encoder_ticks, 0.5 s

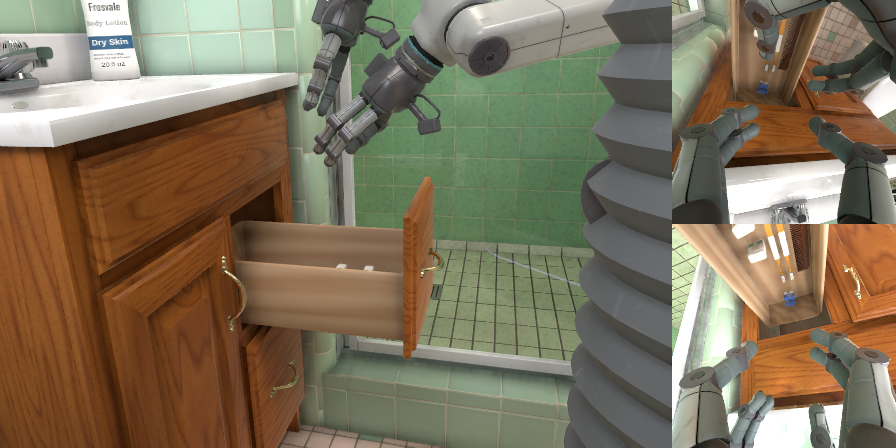R joints 55 16 -84 86 14 -43 -39, 620 114 524, 50 48 -72, -62 78 9, 58, tips 0 -38 145, 12 37 146, -12 37 146. L joints 81 15 -91 74 59 -100 35, 660 135 589, -1 42 -91, -89 41 20, 55, tips 0 36 145, 12 -35 146, -12 -35 146. Torso joints 159. Camera -92 411 671, 88 -35 -32, -38 -92 -4
2671,2234,1092,3031,2205,1559,1605,58,0,-38,145,12,37,146,-12,37,146,2975,2215,1015,2891,2721,910,2443,55,0,36,145,12,-35,146,-12,-35,146,159

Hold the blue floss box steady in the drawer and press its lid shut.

2691,2178,1080,2923,2190,1671,1557,58,0,-37,145,12,37,146,-12,37,146,3002,2101,965,2698,2716,1000,2147,55,0,36,145,12,-36,146,-12,-36,146,159
